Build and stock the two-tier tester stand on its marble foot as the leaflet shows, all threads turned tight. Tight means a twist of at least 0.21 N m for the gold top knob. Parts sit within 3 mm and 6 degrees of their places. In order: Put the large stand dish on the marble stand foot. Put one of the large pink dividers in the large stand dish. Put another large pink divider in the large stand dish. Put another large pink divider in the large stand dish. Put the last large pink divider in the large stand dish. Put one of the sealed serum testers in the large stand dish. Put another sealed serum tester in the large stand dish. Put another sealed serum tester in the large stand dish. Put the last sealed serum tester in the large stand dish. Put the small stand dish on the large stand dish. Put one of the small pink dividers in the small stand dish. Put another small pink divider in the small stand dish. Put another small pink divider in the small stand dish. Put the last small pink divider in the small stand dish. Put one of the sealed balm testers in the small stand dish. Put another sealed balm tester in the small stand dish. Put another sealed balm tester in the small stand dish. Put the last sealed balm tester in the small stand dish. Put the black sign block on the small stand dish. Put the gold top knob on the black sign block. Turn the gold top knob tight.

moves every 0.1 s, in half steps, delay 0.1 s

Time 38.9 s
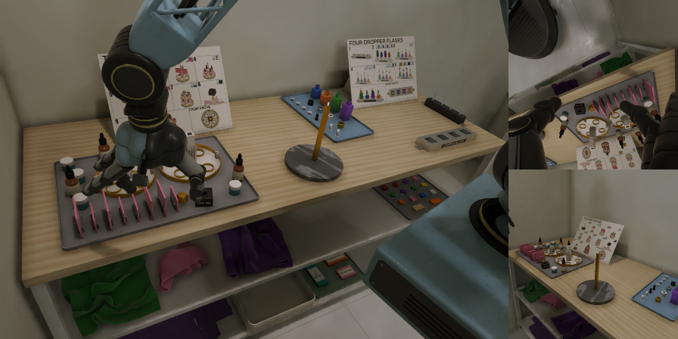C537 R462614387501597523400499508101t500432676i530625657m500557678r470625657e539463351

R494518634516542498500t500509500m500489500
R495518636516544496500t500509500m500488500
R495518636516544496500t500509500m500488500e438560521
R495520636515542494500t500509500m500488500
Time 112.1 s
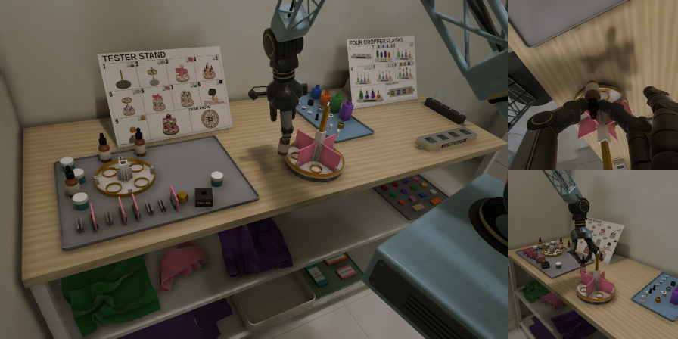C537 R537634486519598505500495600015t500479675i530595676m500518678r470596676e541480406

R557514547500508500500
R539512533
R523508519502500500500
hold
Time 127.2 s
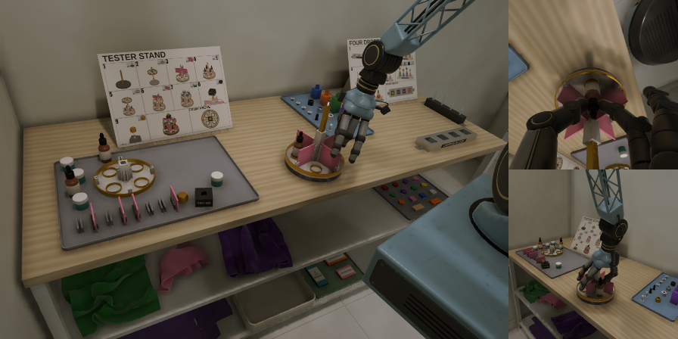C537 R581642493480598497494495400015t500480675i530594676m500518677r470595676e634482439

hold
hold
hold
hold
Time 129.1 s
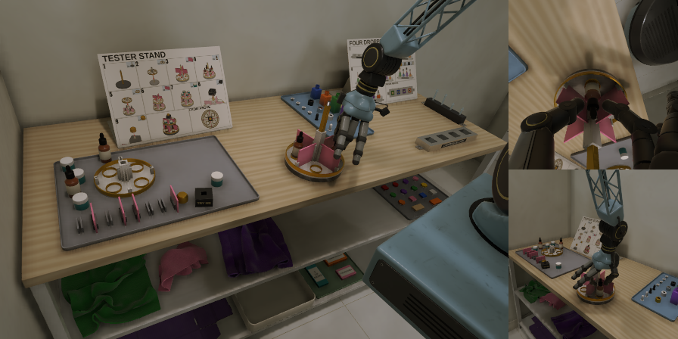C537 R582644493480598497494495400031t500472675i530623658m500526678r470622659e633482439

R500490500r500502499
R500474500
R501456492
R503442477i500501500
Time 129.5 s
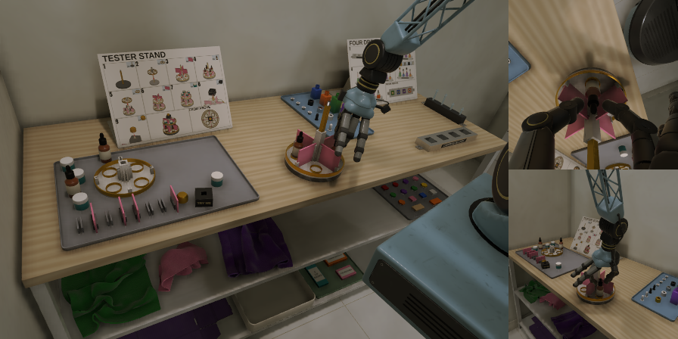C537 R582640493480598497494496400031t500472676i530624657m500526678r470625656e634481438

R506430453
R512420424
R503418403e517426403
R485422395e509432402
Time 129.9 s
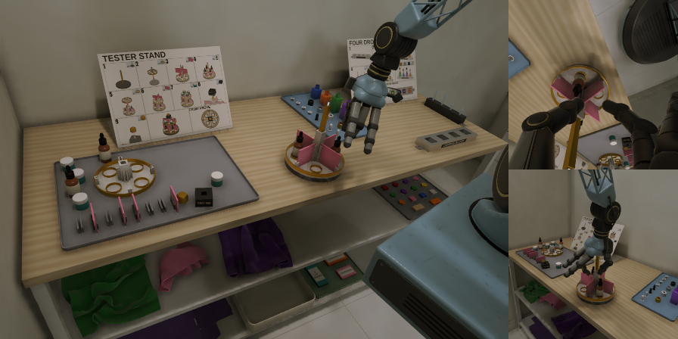C537 R583625481480598497494496400031t500472676i530625657m500526678r470625657e635469425

R451440408498502500500
R411466429
R386490451496502501500
R380506468496504501500e441506522
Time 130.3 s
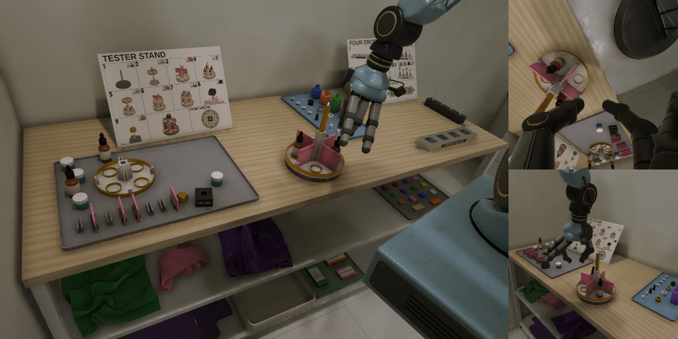C537 R570615464480598498492496400031t500472676i530625657m500526678r470625657e631457409

R384510478498504500500e439510529
R386510479500504500500
R388510479500504502500
R388510479500504502500
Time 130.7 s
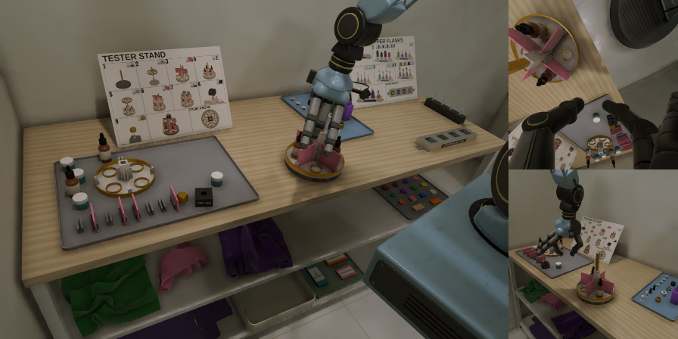C537 R546617459481598498489495401031t500472676i530625657m500526678r470625657e617459414

R388510477500504500500
R384512478500504500500
R382512478
R382510480500504502500
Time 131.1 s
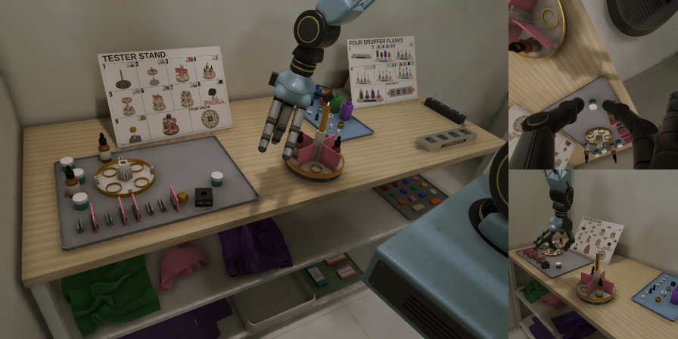C537 R522619455481598498486495401031t500472676i530625657m500526678r470625657e600462418

R378510479500504502500
R373512475502504502500
R371512475502504500500
R369512476502506500500e402530489
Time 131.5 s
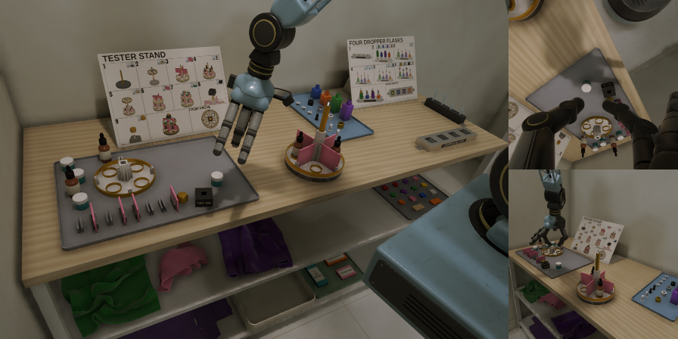C537 R496622451480598498483495402031t500472676i530625657m500526678r470625657e583467420

R369512476500506502500e403534487
R369512476500504502500e405538487
R369512476502504502500e410544488
R369512476502504502500e411548486
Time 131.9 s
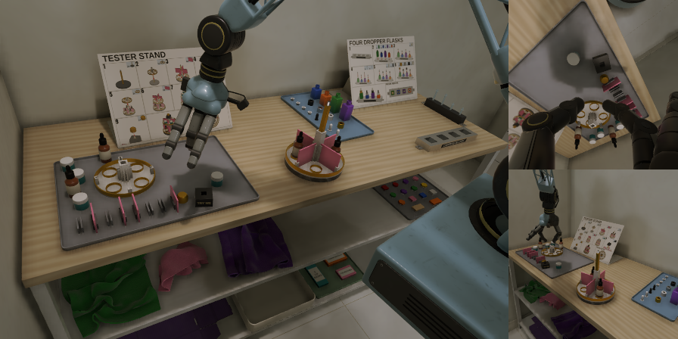C537 R468624446481598499479495402031t500472676i530625657m500526678r470625657e562475418

R367512476502504502500
R368512478500506502500
R369514476500506502500
R370514478502504502500
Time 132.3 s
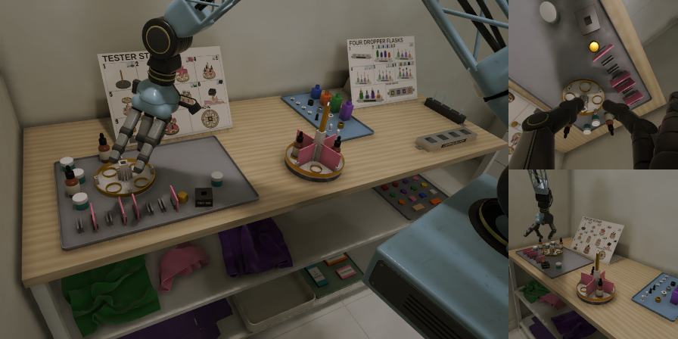C537 R440627441481598499476495403031t500472676i530625657m500526678r470625657e543486416

R369512476502504502500
R367512476502506502500
R370512478
R376514479500504502500
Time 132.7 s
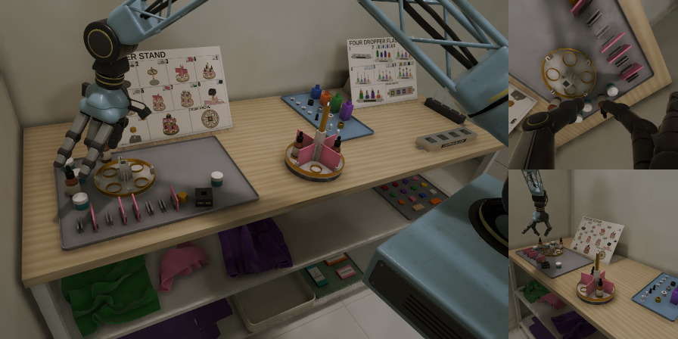C537 R413630437481598501472495404031t500472676i530625657m500526678r470625657e525502411

R395518482500504502500
R421522487
R457524494502502502500
R484522500
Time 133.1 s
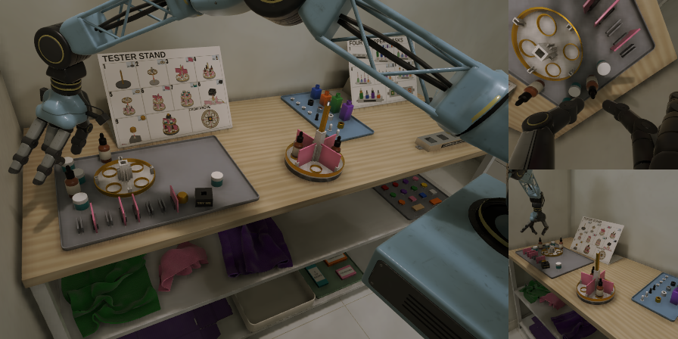C537 R393634433481598501470495405031t500472676i530625657m500526678r470625657e511522405

R496514503
hold
hold
hold
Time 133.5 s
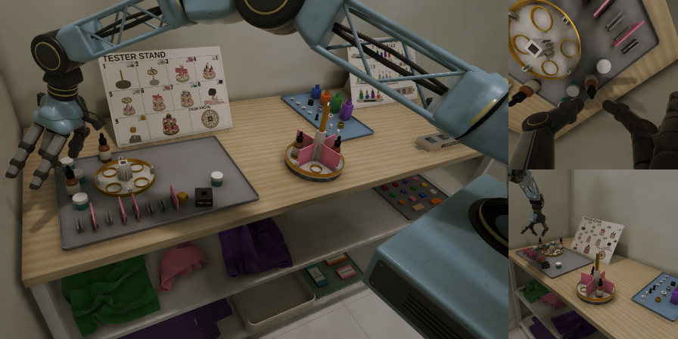C537 R391636433481598501470495405031t500472676i530625657m500526678r470625657e509526404

hold
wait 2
R502516502
R502532502502500500500
R502546502
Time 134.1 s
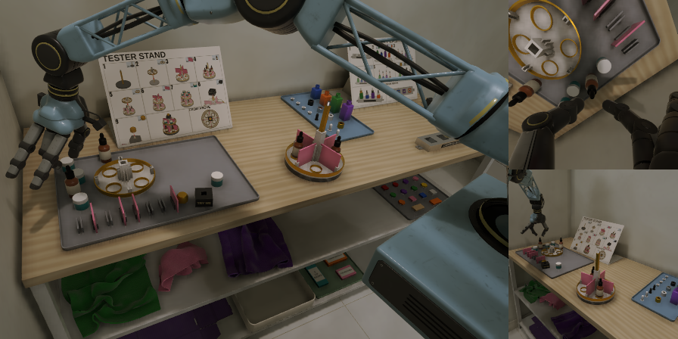C537 R392637433481598501470495405031t500472676i530625657m500526678r470625657e509526404

R500546500
R500538502
R502528502
R502514500
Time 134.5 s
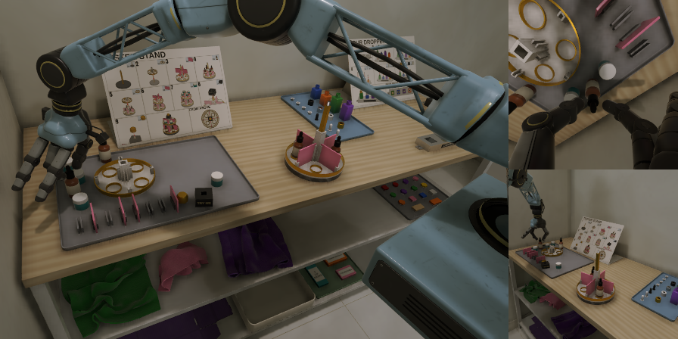C537 R392646433481598502470496405031t500472676i530625657m500526678r470625657e507531404

R500504500
hold
hold
Rt500503500m500499501
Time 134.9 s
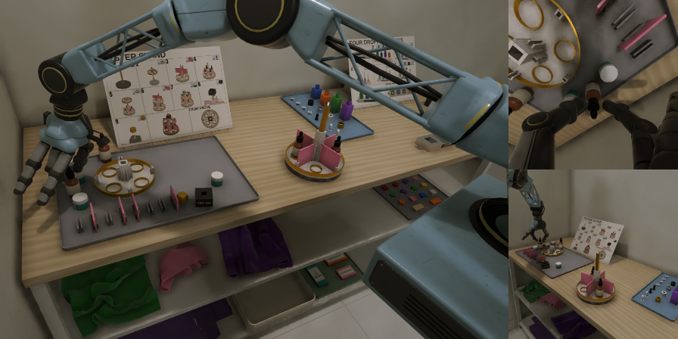C537 R392648433481598502470496405031t500472676i530625657m500526678r470625657e507532404

Rt500506500m500496501
Rm500492500
Rt500506500m500494500
Rt500506500m500494500
Rt500501499m500498499
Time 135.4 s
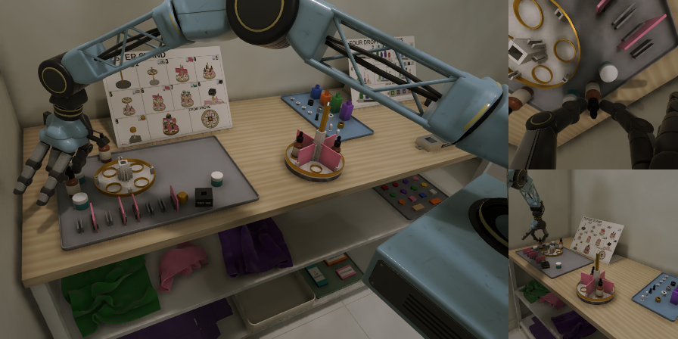C537 R392648433481598502470496405019t500478676i530625657m500521679r470625657e507532404

Rt500507497i500498502m500488495r500498502
Rt500514494i500494505m500477490r500494505
Rt500519492i500492507m500471487r500492507
Ri500492506m500473487r500492506
Rt500519492i500492506m500473487r500492506
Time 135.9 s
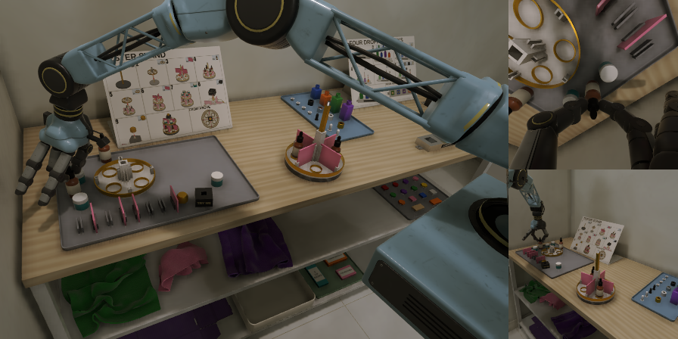C537 R392648433481598502470496405015t500480676i530620661m500518677r470620661e507532404

Ri500492506r500492506
Ri500492505r500492505
R502496500i500492505r500492505
R502482500i500494504r500493504
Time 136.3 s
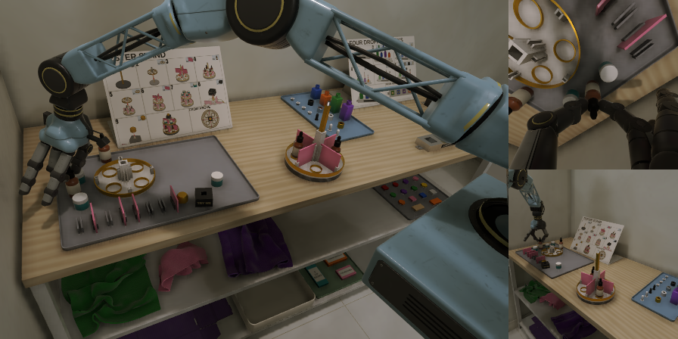C537 R392648433481598502470496405015t500480675i530610668m500518677r470610668e507532404

R504464501500502500500i500493504r500492504
R519442505500506500500
R540434509500510500500i500497501r500494503
R571450516500516500500i500497501r500494503
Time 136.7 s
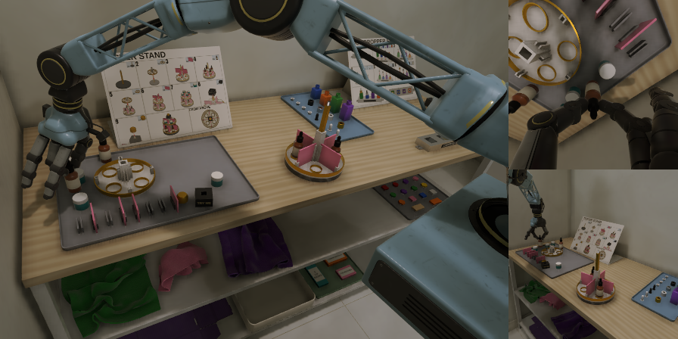C537 R393642434481598503468496405015t500480675i530601674m500518677r470601673e509526404

R600478521500522500500i500497501
R619496526498528500500i500495502
R627496529498530500500
R629496529498530498500
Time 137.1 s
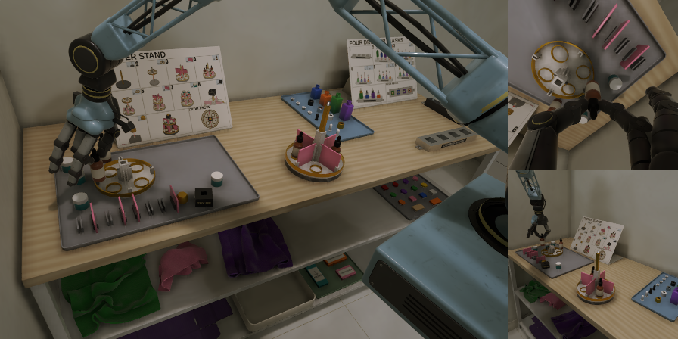C537 R412636438480598506454496411015t500480675i530598675m500518677r470595676e519506406

R629496529500530498500
R629498529500530498500
R631496528500530498500
R631496528500530498500
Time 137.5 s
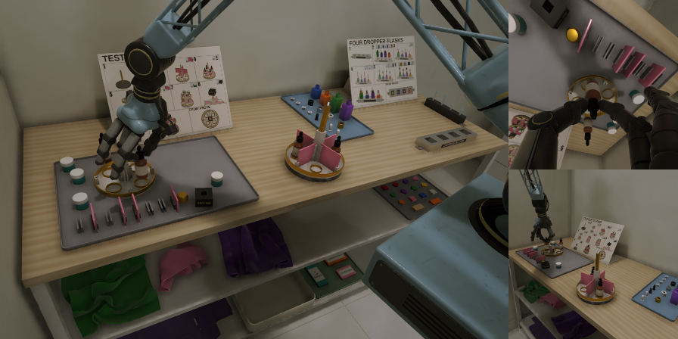C537 R439635443481598510436495423015t500480675i530596676m500518677r470595676e532490405

R631496528500530498500e544448486
R629498529498530498500e543454488
R629498529498532498500e543458492
R629498531500532498500
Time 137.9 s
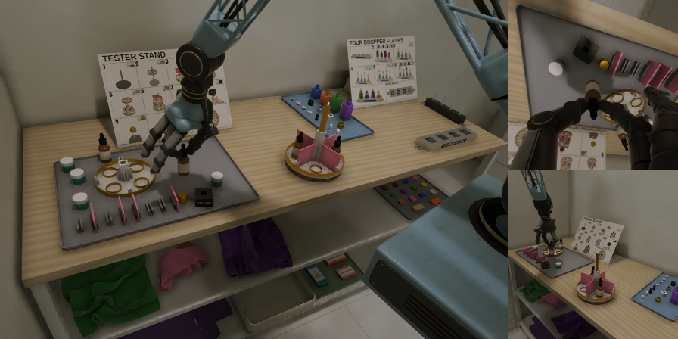C537 R467635449484598513421495439015t500480675i530595676m500518677r470595676e542478403

R631496530500530498500
R629496529500530498500
R629496531500530498500
R629498529500530498500
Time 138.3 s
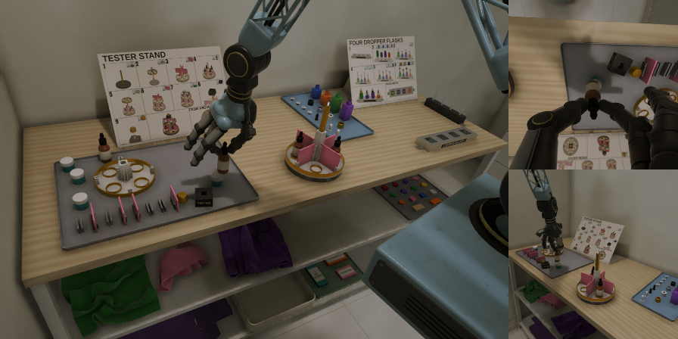C537 R494634455487598516409495459015t500480675i530595676m500518677r470595676e552470403

R629498529500530498500
R631498528500532498500
R629496529500532498500
R627498529500530498500
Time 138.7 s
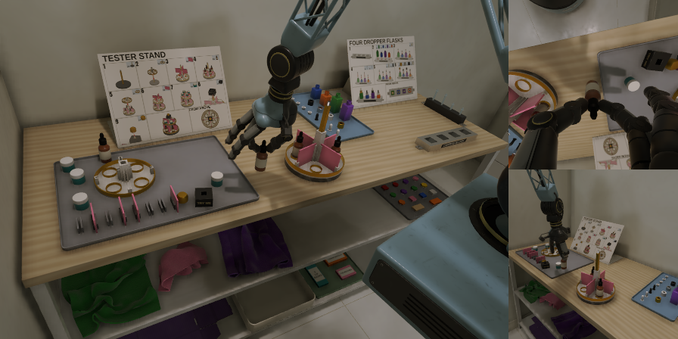C537 R521634461491598519402495480015t500480675i530595676m500518677r470595676e562465404

R623498531500528500500
R614504535500524500500
R601508541500518498500
R583514543500510498500
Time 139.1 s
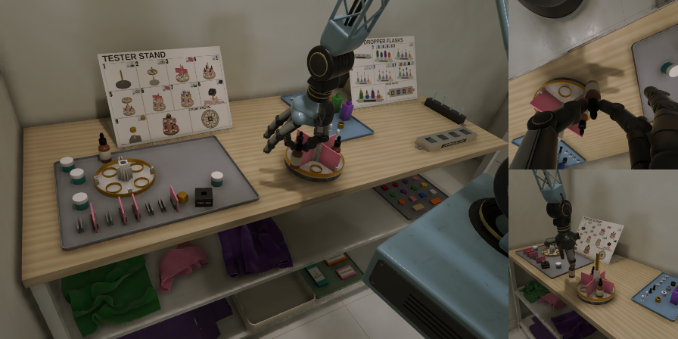C537 R547634467494598520400494501015t500480675i530595676m500518677r470595676e573462408

R569516543500506498500
R551514535
R534510526
R516506514
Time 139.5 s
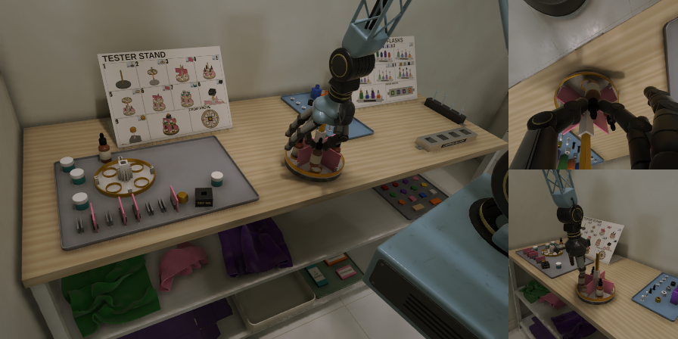C537 R562637476496598520400495506015t500480675i530595676m500518677r470595676e581464415

R507502505
hold
R500498500
hold
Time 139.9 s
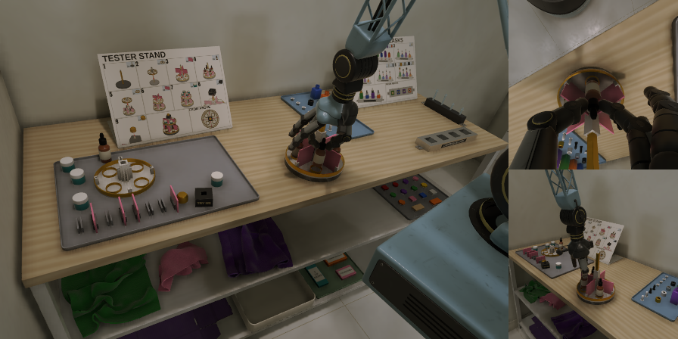C537 R565638477497598520400495506015t500480675i530595676m500518677r470595676e583465417

hold
hold
R500510500
R498520502
R498522502
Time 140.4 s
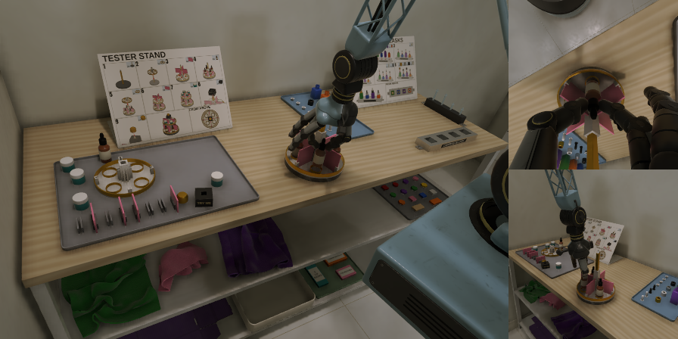C537 R565639478497598520400495506015t500480675i530595676m500518677r470595676e582466418

R498518502
R500514500
R500512500
R500508500
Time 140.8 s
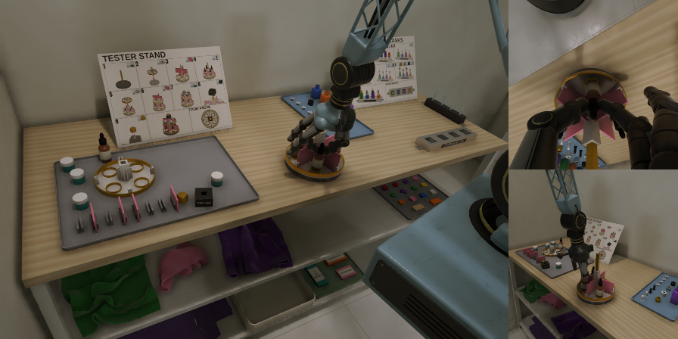C537 R564643478497598520400496506015t500480675i530595676m500518677r470595676e581468421

hold
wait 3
Rt500509497m500486495
Rt500500501m500499500
Rt500499500m500501500
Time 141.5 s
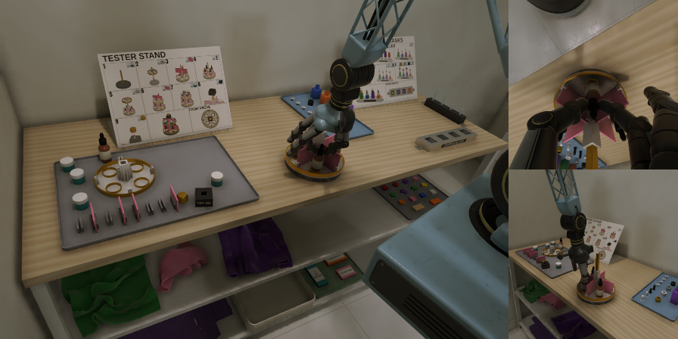C537 R564644478497598520400495506016t500480676i530595676m500519678r470595676e580469421

hold
Rt500499499m500500499
Rm500500499
Rt500495500i500502499m500504500r500502499
Rt500493500i500515492m500506500r500515492
Rt500495500i500520489m500505500r500517491
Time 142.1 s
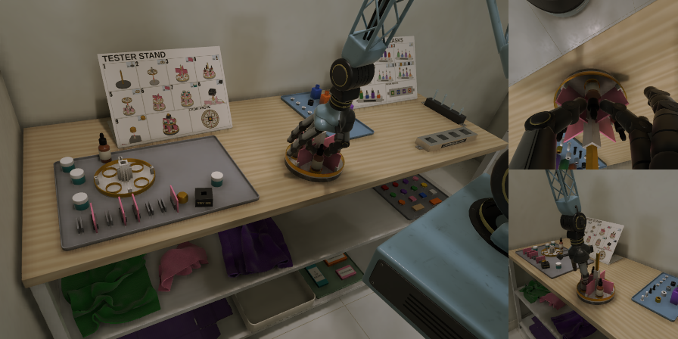C537 R564643478497598520400495506024t500476676i530597675m500523678r470596676e580469421

Ri500519488m500502500r500516490
Ri500515489r500514490
Ri500510492r500512491
Rr500509492
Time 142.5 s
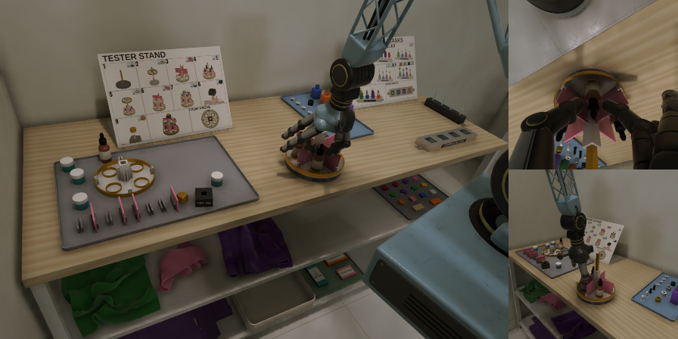C537 R564643478497598520400495506031t500472676i530620661m500526678r470617663e580469421

Ri500503497r500505496
Rr500503497
R500490500r500505496
R500474500
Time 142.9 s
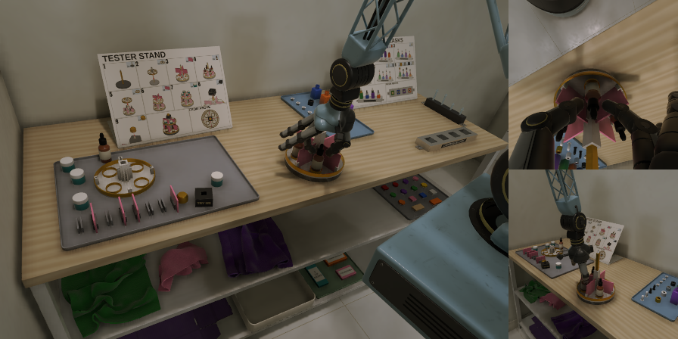C537 R564643478497598520400495506031t500472676i530624658m500526678r470622660e580469421

R494456499r500503497
R483442496r500501499
R451442497502498500500
R410456494502494500500
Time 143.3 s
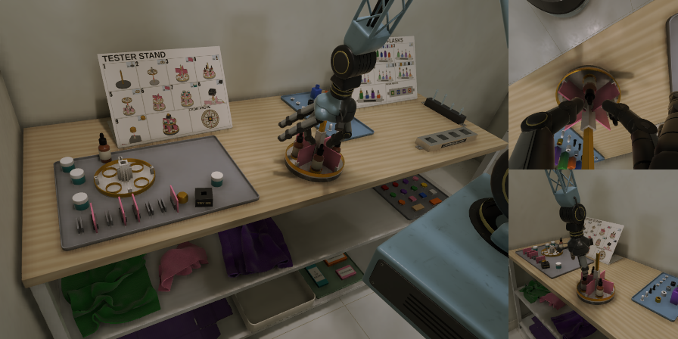C537 R562634478497598521400495506031t500472676i530624657m500526678r470625657e583464415

R380476494504492497500
R368492494504490497500
R366500494506488499500e413522472
R368504494506486501500e418524473
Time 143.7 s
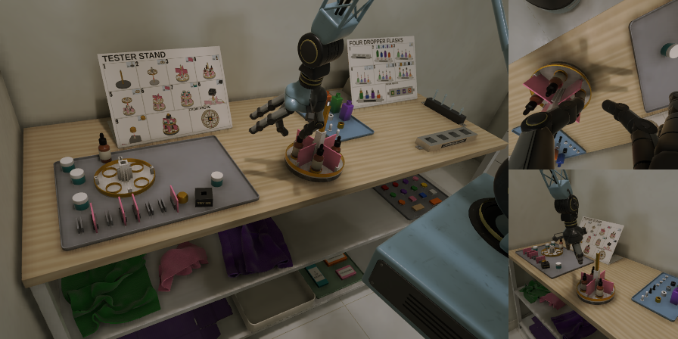C537 R537629477496597523400496500031t500472676i530624657m500526678r470625656e571463407

R366504494506486501500e422528474
R366502496506486501500e426528476
R368502496508486501500e430530477
R368502494508486501500e432534479
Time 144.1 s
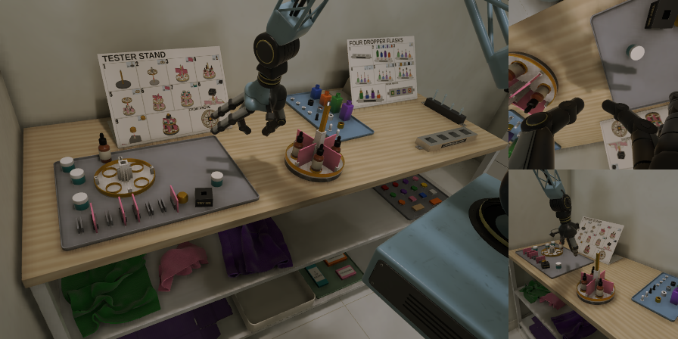C537 R509630476494596526401496489031t500472676i530624657m500526678r470625656e554469402

R366502494506488501500e434536479
R366502494506488503500
R368504496506486503500
R368504496506486503500
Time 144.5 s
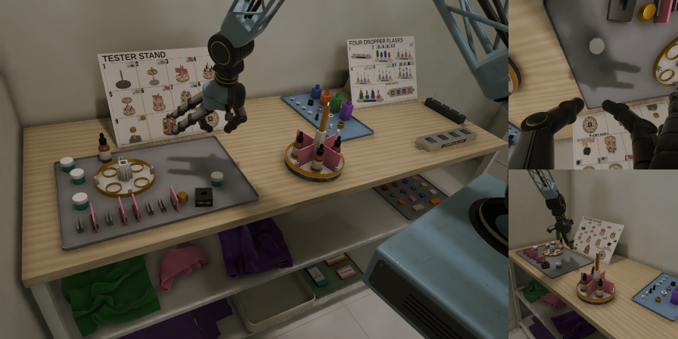C537 R481630476491595530402497480031t500472676i530624657m500526678r470625656e540477398

R368502496506486503500
R368502496506486503500
R368502494506486503500
R368502496506488503500
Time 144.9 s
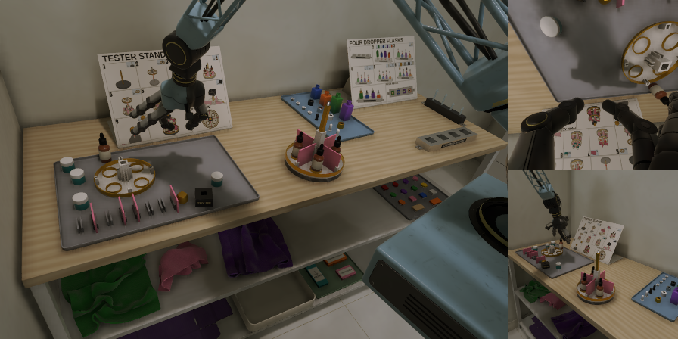C537 R453631475487594532404497471031t500472676i530624657m500526678r470625656e528487397

R368502496508488503500
R368502496508486503500
R368504494506486503500
R368504496507486505500
